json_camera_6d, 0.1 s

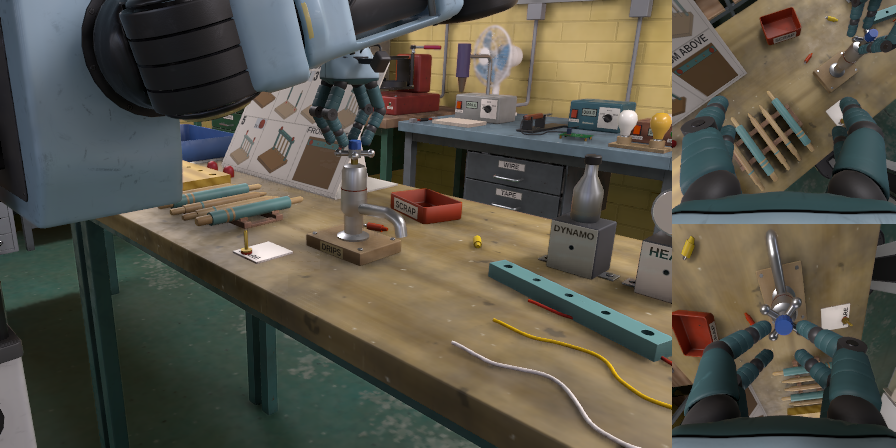R 19 -136 884, -1 95 30, -85 15 -51, 25, tips 19 -20 131, 19 20 131, -19 20 131, -19 -21 131. L -163 -252 998, 58 76 29, 9 30 -95, 112, tips 19 66 131, 19 -66 131, -19 -66 131, -19 66 131. Base. Camera 1174, 1 -95 -30
{"right": {"position": [0.019, -0.136, 0.884], "rotation": [0.531, 0.258, -0.807, -0.848, 0.151, -0.509], "gripper": 0.025, "thumb": [0.019, -0.020, 0.131], "index": [0.019, 0.020, 0.131], "middle": [-0.019, 0.020, 0.131], "ring": [-0.019, -0.021, 0.131]}, "left": {"position": [-0.163, -0.252, 0.998], "rotation": [0.810, -0.577, -0.109, 0.086, 0.300, -0.950], "gripper": 0.112, "thumb": [0.019, 0.066, 0.131], "index": [0.019, -0.066, 0.131], "middle": [-0.019, -0.066, 0.131], "ring": [-0.019, 0.066, 0.131]}, "base": [0.000, 0.000, 0.000]}

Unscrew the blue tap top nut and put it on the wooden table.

{"right": {"position": [0.030, -0.136, 0.887], "rotation": [-0.112, 0.295, -0.949, -0.994, -0.043, 0.104], "gripper": 0.024, "thumb": [0.019, -0.020, 0.131], "index": [0.019, 0.020, 0.131], "middle": [-0.019, 0.021, 0.131], "ring": [-0.019, -0.021, 0.131]}, "left": {"position": [-0.163, -0.252, 0.998], "rotation": [0.810, -0.577, -0.109, 0.086, 0.300, -0.950], "gripper": 0.112, "thumb": [0.019, 0.066, 0.131], "index": [0.019, -0.066, 0.131], "middle": [-0.019, -0.066, 0.131], "ring": [-0.019, 0.066, 0.131]}, "base": [0.000, 0.000, 0.000]}
